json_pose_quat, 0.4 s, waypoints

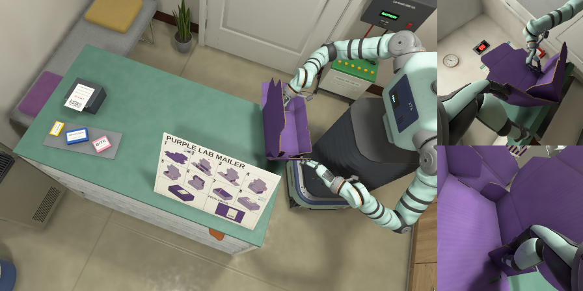R 531 -66 920, 18 -1 -98, 70 71 12, 0, tips 11 32 103, 18 41 105, 2 42 104. L 424 212 976, 39 -35 -85, -64 56 -52, 68, tips 13 0 104, 17 -82 105, 3 -79 105. Base. Camera 872 575 2101, -8 -38 -92, -100 1 8
{"right": {"position": [0.531, -0.066, 0.920], "rotation": [0.086, 0.381, 0.920, 0.032], "gripper": 0.000, "thumb": [0.011, 0.032, 0.103], "index": [0.018, 0.041, 0.105], "middle": [0.002, 0.042, 0.104]}, "left": {"position": [0.424, 0.212, 0.976], "rotation": [0.113, -0.396, 0.877, -0.248], "gripper": 0.068, "thumb": [0.013, 0.000, 0.104], "index": [0.017, -0.082, 0.105], "middle": [0.003, -0.079, 0.105]}, "base": [0.000, 0.000, 0.000]}

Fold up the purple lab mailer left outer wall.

{"right": {"position": [0.530, -0.066, 0.910], "rotation": [0.081, 0.381, 0.921, 0.030], "thumb": [0.018, 0.063, 0.086], "index": [0.015, 0.019, 0.091], "middle": [0.004, 0.032, 0.099]}, "left": {"position": [0.422, 0.163, 0.991], "rotation": [0.102, -0.449, 0.864, -0.205], "gripper": 0.080, "thumb": [0.013, 0.010, 0.103], "index": [0.018, -0.097, 0.100], "middle": [0.003, -0.090, 0.105]}}
